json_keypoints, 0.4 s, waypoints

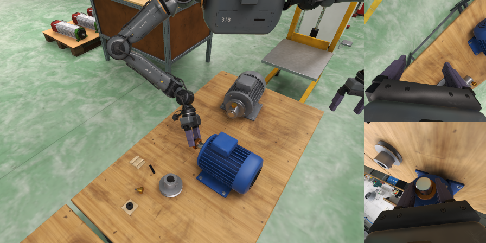R 377 -187 90, 69 23 -69, -68 51 -52, 51. L 351 405 283, 13 -13 -98, -3 -99 13, 94. Base. Camera 1057 -233 924, -70 -1 -72, -2 100 0
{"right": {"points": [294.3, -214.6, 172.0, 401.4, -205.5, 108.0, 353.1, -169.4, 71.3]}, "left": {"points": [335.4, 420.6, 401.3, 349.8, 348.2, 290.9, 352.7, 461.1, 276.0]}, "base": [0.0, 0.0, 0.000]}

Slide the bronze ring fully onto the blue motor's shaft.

{"right": {"points": [316.7, -185.3, 173.0, 420.5, -173.9, 106.5, 379.0, -143.2, 74.7]}, "left": {"points": [335.3, 420.7, 401.2, 349.6, 348.2, 290.8, 352.6, 461.2, 275.8]}, "base": [-0.1, -0.1, 0.000]}
